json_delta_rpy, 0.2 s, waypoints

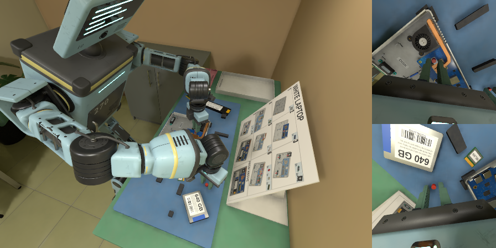R 640 -175 24, 0 0 -100, -92 40 0, 23. L 523 55 56, 1 0 -100, 71 -70 1, 17. Base. Camera 666 -494 646, -24 67 -71, 94 34 1

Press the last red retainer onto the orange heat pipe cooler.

{"right": {"position": {"x": 0.0, "y": -0.4, "z": -0.8}, "rotation": {"roll": 0.0, "pitch": -0.1, "yaw": 0.1}}, "left": {"position": {"x": 0.0, "y": 0.0, "z": 9.0}, "rotation": {"roll": 0.2, "pitch": 0.4, "yaw": 0.1}}, "base": {"forward": 0.4, "left": 0.5, "turn_left": 0.0}}
